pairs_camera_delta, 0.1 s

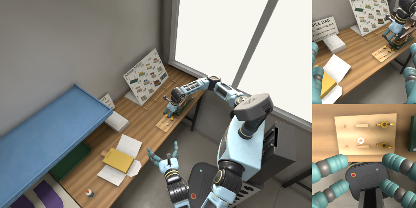R 102 68 1339, -15 58 80, 64 -56 53, 36, tips 19 -24 110, 19 27 112, -19 27 112, -19 -27 112. L 32 216 885, -22 -52 83, 97 -19 15, 112, tips 19 66 131, 19 -66 131, -19 -66 131, -19 66 131. Base. Camera 1231, -1 -62 -78

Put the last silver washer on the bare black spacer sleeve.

R: position x=-5 y=+38 z=+29 rotation rx=-0.6 ry=-0.4 rz=-10.4 grip=-8 thumb thumb_x=+0 thumb_y=+3 thumb_z=-1 index index_x=+0 index_y=-6 index_z=-3 middle middle_x=+0 middle_y=-4 middle_z=-3 ring ring_x=+0 ring_y=+5 ring_z=-3 | L: position x=+0 y=+0 z=+0 | base forward=+0 left=+0 turn_left=+0.0
